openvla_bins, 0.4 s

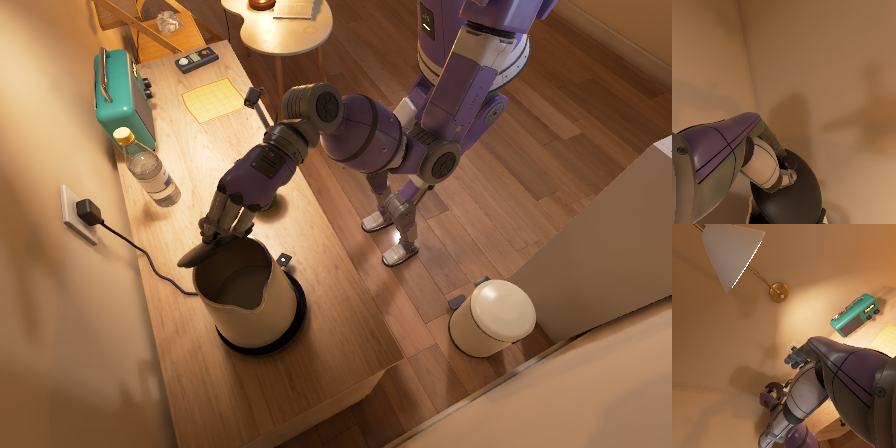R -79 -515 420, 17 94 -29, -90 27 35, 96, tips 15 -12 123, 21 106 124, 4 106 125, -13 107 122. L -166 9 482, -56 75 36, 10 -36 93, 6, tips 16 -33 124, 15 -62 125, 7 -45 66, -10 -42 58. Camera 702, -1 -51 -86

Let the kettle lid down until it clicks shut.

128 128 128 128 128 128 255 128 128 128 128 128 128 128 128 128 128 128 128 136 144 132 181 109 150 0 128 128 128 128 128 128 128 128 128 128 128 128
